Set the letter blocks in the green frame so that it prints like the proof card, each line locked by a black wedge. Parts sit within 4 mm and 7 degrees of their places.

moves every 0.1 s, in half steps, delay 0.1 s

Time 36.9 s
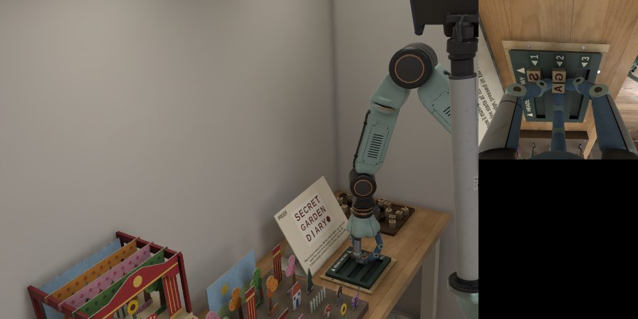C523 R564727581501600501542501409017t500482646i516510646m490506646e593583571

hold
hold
Rt500503499i497497499m502499499
Rt500501500i499499500m501500500
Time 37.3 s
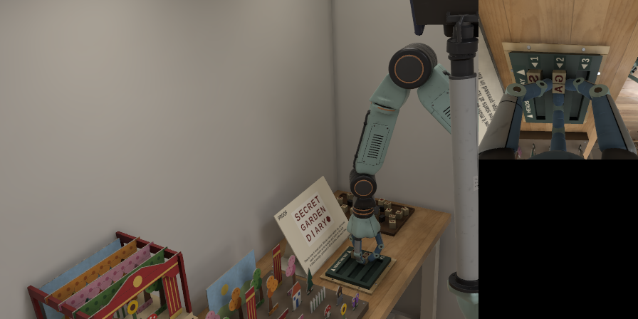C523 R564727582501600501542501409017t500482646i515511646m490506646e593583571

Rt500499500i501500500m499500500
Rt500497500i503501500m497501500
hold
hold
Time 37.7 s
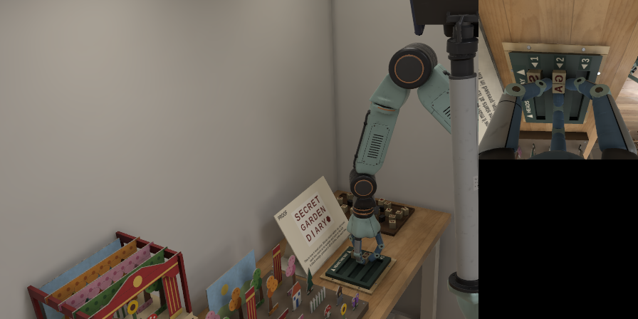C523 R564727582501600502542501409021t500480646i518511646m487507646e593583571

R500498500
R500482500
R502466503500502500500i498499500m501500500
R509470523500512500500t500501500m496502500
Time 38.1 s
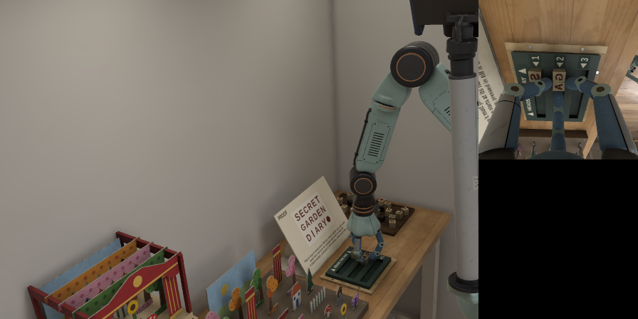C523 R565724582501600502541501409023t500479646i518512646m487508646e596581570

R517486546500524500500t500500501i499499500
R525494574500540500500
R530494594500550500500i501500500m498501501
R533492607500558500500
